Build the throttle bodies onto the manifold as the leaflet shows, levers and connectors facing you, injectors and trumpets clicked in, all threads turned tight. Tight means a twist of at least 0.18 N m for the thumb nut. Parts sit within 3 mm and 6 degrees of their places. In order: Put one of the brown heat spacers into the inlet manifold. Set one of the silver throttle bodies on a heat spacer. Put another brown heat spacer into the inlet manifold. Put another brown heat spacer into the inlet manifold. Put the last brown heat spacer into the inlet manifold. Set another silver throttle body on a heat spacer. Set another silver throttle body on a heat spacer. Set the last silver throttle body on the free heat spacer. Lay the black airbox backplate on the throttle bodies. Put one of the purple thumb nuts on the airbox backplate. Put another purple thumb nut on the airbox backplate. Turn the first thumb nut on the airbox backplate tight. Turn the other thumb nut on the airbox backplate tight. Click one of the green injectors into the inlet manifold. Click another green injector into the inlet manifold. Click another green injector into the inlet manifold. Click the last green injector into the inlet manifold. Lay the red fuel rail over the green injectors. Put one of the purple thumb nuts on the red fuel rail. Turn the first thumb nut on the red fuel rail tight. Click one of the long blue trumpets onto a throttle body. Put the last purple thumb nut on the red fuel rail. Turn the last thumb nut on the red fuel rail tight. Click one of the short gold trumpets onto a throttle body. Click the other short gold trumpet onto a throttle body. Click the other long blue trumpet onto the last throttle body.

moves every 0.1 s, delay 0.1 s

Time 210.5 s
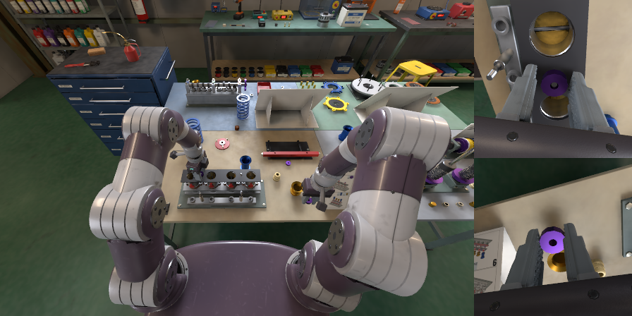C552 R568674326500600500400500507026e557555295 L456682360500600500503500600037e453570317 E500552

L500499499501444500500
L499499499501444500500
L499499499500444500500
L500499499500444500500
L500500499500444500500
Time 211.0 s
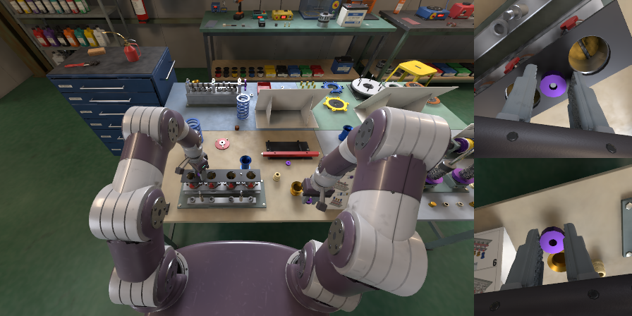C552 R568674326500600500400500507026e557555295 L456682360500600500416500554037e453570317 E500552

L500500499500445500500
L499499499500445500500
L499499499501444500500
L500499499501444500500
L500499499500444500500
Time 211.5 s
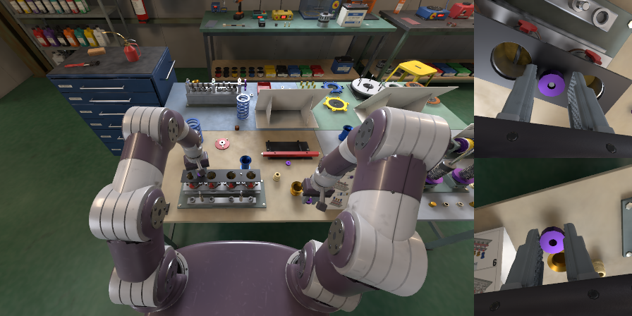C552 R568674326500600500400500507026e557555295 L456682360500600500406500465037e453570317 E500552

L500499499500444500500
L500499499501444500500
L500499499501444500500
L500499499500444500500
L499500499500444500500
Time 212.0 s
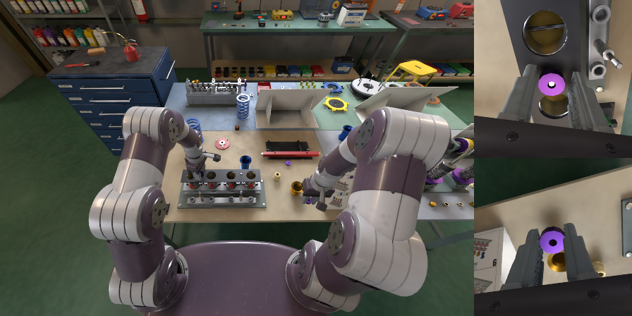C552 R568674326500600500400500507026e557555295 L456682360500600500481500402037e453570316 E500552

L499500499501444500500
L500499499501444500500
L500499499501444500500
L500499499500444500500
L500499499500448500463
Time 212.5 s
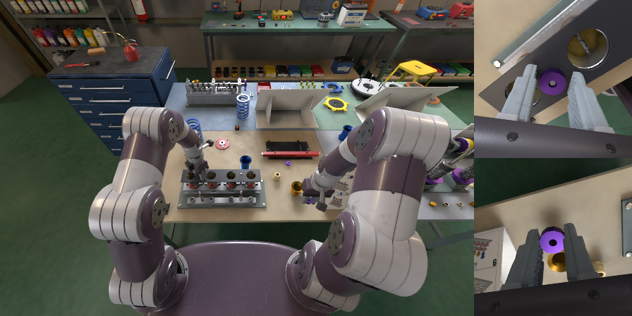C552 R568674326500600500400500507026e557555295 L456682360500600500575500433037e453570316 E500552

L500500499500467500500
L500500499500488500500
hold
hold
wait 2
L500500499500523500500
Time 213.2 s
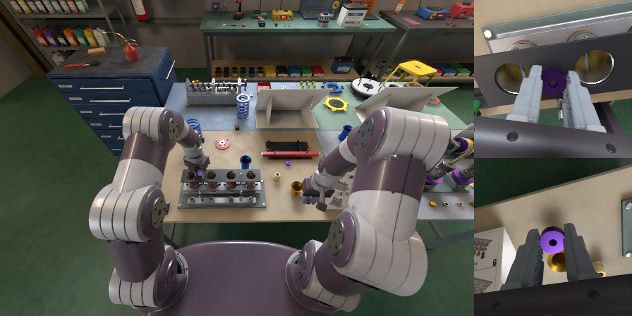C552 R568674326500600500400500507026e557555295 L456682360500600500595500467027e453570317 E500552

L500500499500546500500
L500500499500555500500
L500500499500556500500
L500500499500556500500
L500500498500556500500
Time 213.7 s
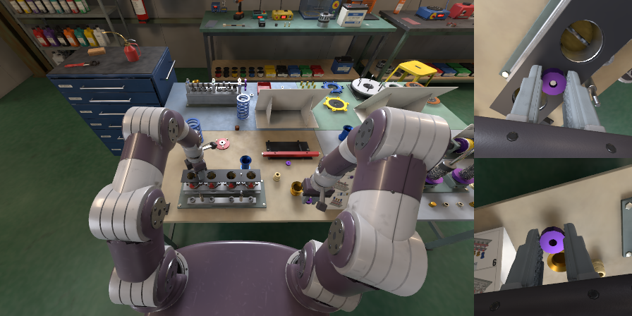C552 R568674326500600500400500507026e557555295 L456682360500600500539500408027e453570317 E500552

L500500498500556500500
L500500498499556500500
L500500498499556500500
L500500497499556500500
L500500497499556500500
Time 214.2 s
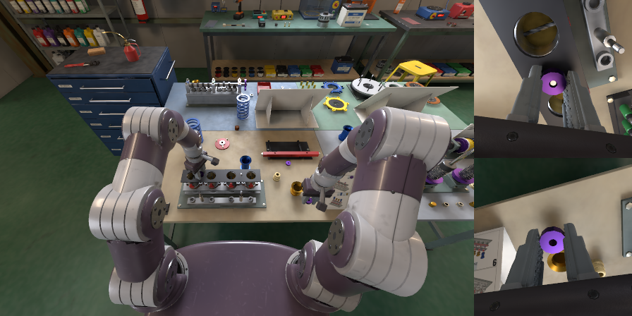C552 R568674326500600500400500507026e557555294 L456682361500600501442500419027e453570316 E500552

L500500497499556500500
L500500497499556500500
L500500496499556500500
L500500496499556501500
L499500496499556501500
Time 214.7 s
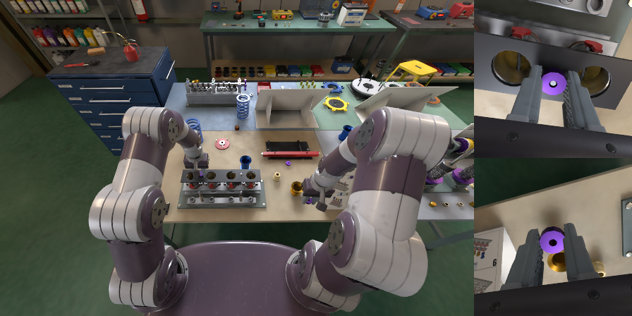C552 R568674326500600500400500507026e557555294 L456682361500600501400500508027e453570316 E500552

L499500496499556501500
L499500496499556501500
L498500497499556501500
L498500497499556500500
L498500497499556500500
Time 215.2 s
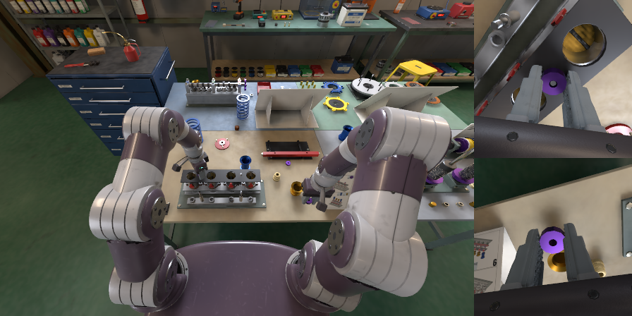C552 R568674326500600500400500507026e557555294 L456682361500600500456500590027e453570316 E500552

L498500497500556500500
L498500497500556500500
L498500498499556501500
L498500498499556501500
L498500498500556500500
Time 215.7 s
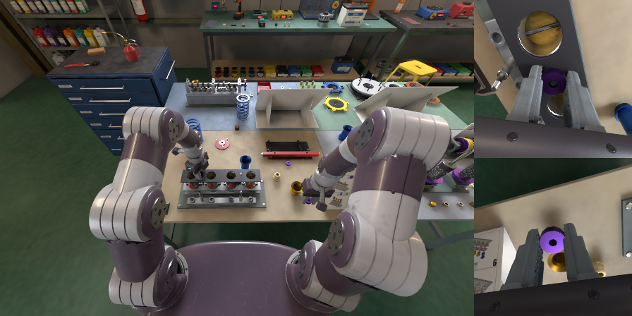C552 R568674326500600500400500507026e557555295 L457682360500600500562500578027e453570317 E500552

L498499498500556500500
L498499499500552500500
L498499499500533500500
hold
L499499499
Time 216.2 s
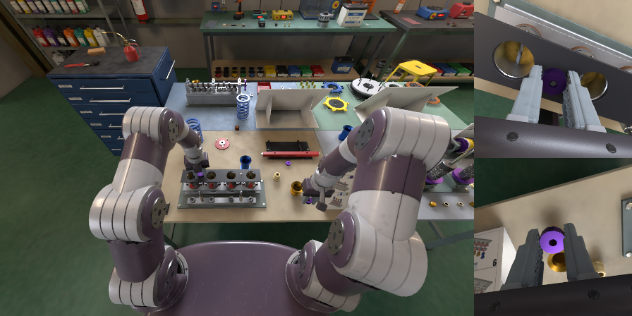C552 R568674326500600500400500507026e557555295 L456682360500600500598500519027e453570317 E500552

hold
L499499499500500500510
hold
hold
hold
L500499499500496500500
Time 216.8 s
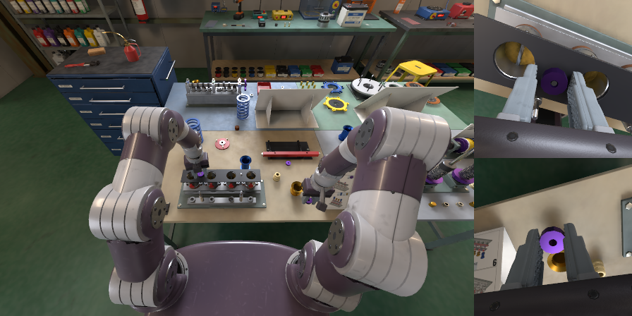C552 R568673326500600500400500507026e557555295 L456682360500600500598500519037e453570317 E500552

L500500499500477500500
L500500499500457500500
L499499499500447500500
L499499499500445500500
L500499499500445500500
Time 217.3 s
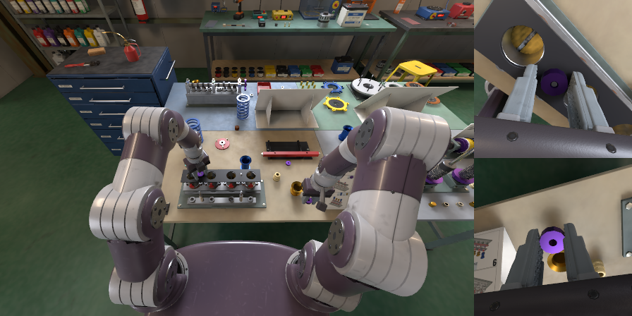C552 R568674326500600500400500507026e557555295 L456682360500600500569500572037e453570317 E500552

L500499499500445501500
L500499499500445501500
L500499499500446500500
L500499499501446500500
L499499499501445500500
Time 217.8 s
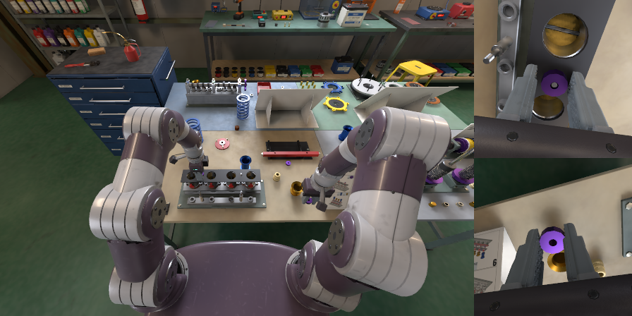C552 R568674326500600500400500507026e557555295 L456682360500600500486500599037e453570317 E500552

L499500499500445500500
L500500499500445500500
L500499499500445500500
L500499499500445500500
L499499499500446500500
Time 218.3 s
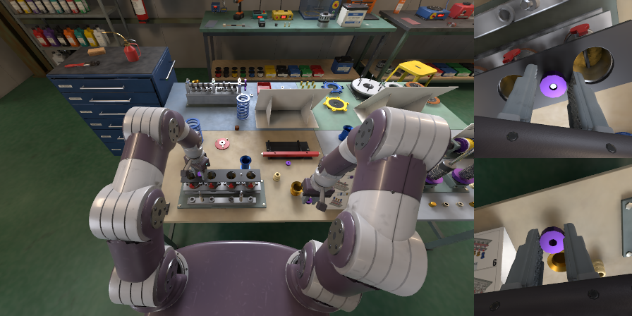C552 R568674326500600500400500507026e557555295 L456682360500600500409500540037e453570317 E500552

L500499499501445500500
L500499499501445500500
L500499499500445500500
L499499499500445500500
L499500499501445500500
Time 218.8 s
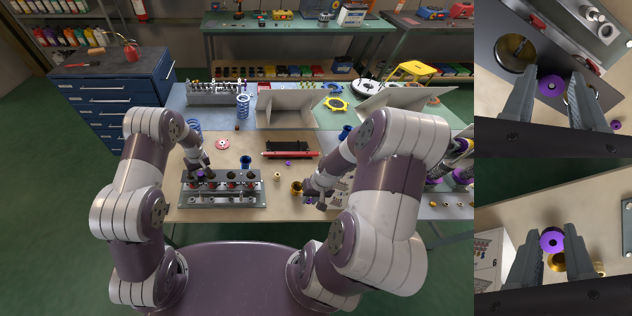C552 R568674326500600500400500507026e557555295 L456682360500600500417500444037e453570317 E500552

L500500499501445500500
L500499499501445500500
L500499500500446500500
L500499499500445500500
L500499499501445500500
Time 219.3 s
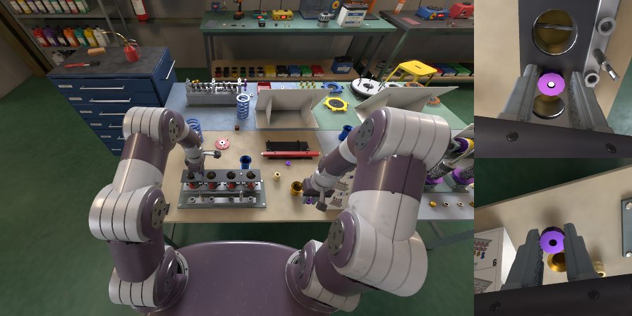C552 R568674326500600500400500507026e557555295 L456682360500600500512500401037e453571317 E500552

L500499499501449500463
L499500499500468500500
L500500498500488500500
L500500498500498500500
hold
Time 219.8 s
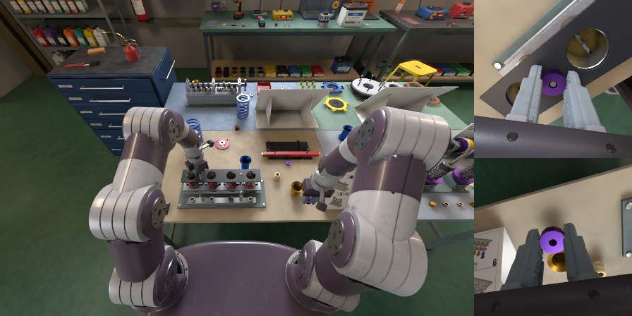C552 R568674326500600500400500507026e557555295 L456682360500600500566500425027e453571317 E500552

hold
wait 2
L500500498500522500500
L500500498500543500500
L500500498500553500500
L500500498500554500500
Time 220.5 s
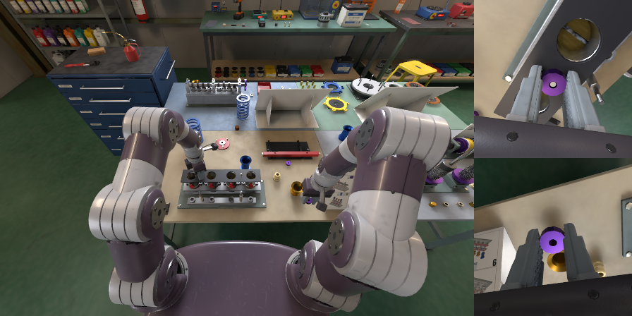C552 R568674326500600500400500507026e557555294 L456682360500600500532500405027e453571316 E500552

L500500498499554500500
L500500498499554500500
L500500498499554500500
L500500497499554500500
L500500497499554500500
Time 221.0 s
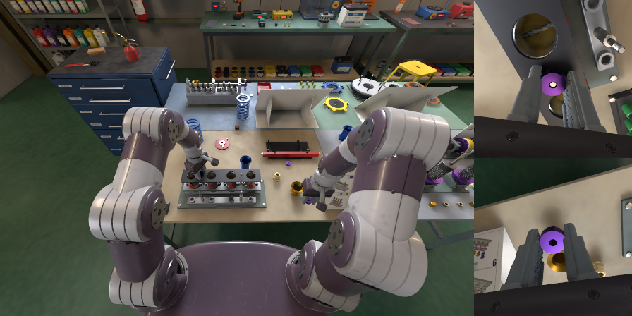C552 R568674326500600500400500507026e557555295 L456682361500600501440501420027e453571316 E500552

L500500497499554500500
L500500497499554501500
L499500497499554501500
L499500497499554501500
L499500497499554501500
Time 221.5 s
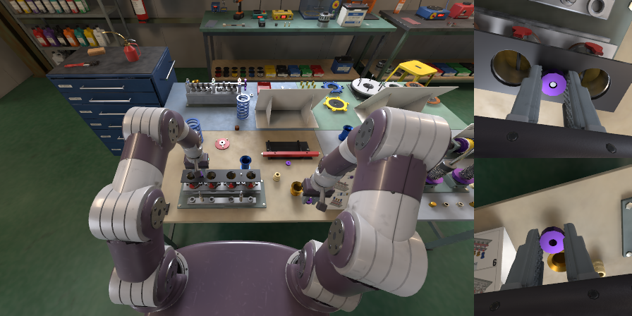C552 R568674326500600500400500507026e557555294 L456682361500600501400500504027e453571316 E500552

L499500497499554501500
L499500497499555500500
L499499498500555500500
L500499499500554500500
L501499499500554500500
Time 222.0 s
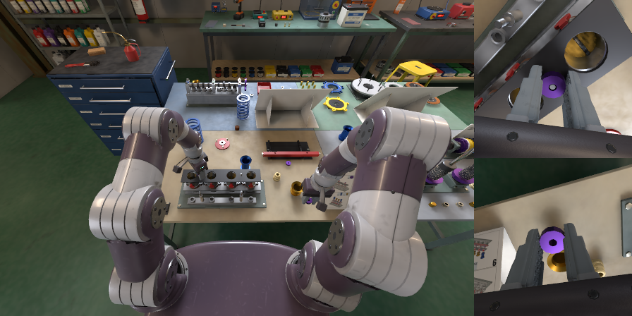C552 R568673326500600500400500507026e557555295 L456682360500600500447500585027e453571317 E500552

L501499499500555500500
L501499498500555500500
L500499498500551500500
L500500498500533500500
hold
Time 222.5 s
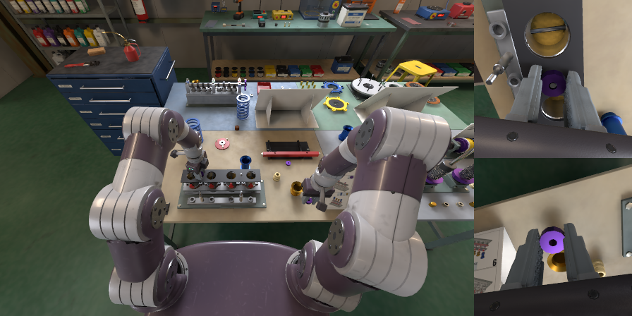C552 R568674326500600500400500507026e557555294 L456682360500600500536500593027e453571316 E500552

L500500497500503500500
hold
hold
L499500498499500500512
hold
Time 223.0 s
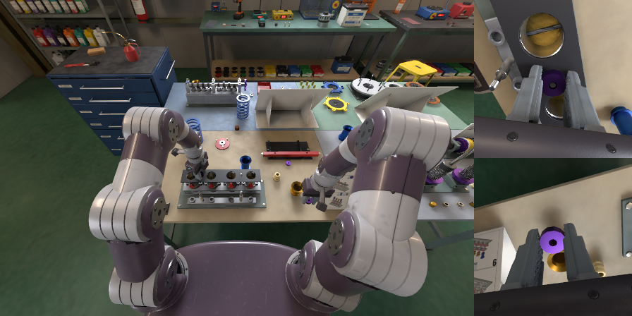C552 R568674326500600500400500507026e557555294 L456682360500600501541499591026e453570316 E500552

hold
L500499499
hold
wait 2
R494499502500492500500 L499485499500499500500
R487498505500482500500 L497473497500496500500
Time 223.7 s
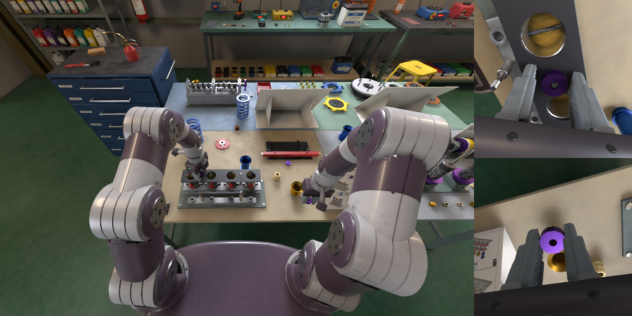C552 R567674326500600500400500503026e556555295 L456680360500600500540500591038e453569316 E500552

R479497510500470500500 L490474488501486500500
R473497513501461501500 L481484479500474500500
R469497516501456501500 L474493472500464500500
R467497517501454501500 L470499469500459500500
R467497517500453501500 L469501467500457500500
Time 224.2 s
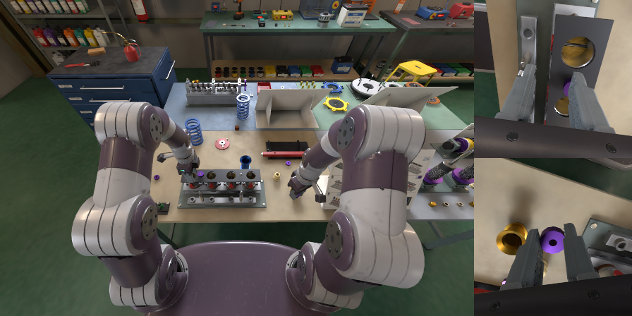C552 R555673333500600500416500445026e551556297 L448673351500600501500499600038e449562309 E500552

R467497516500453501500 L469502466499457500500
R468497516501454501500 L470502467499457500500
R468497517501454501500 L470502467500458501500
R468497517500453501500e491503504 L471501468500459501500e484493489
R468497517500453501500e484506508 L474501471499463500500
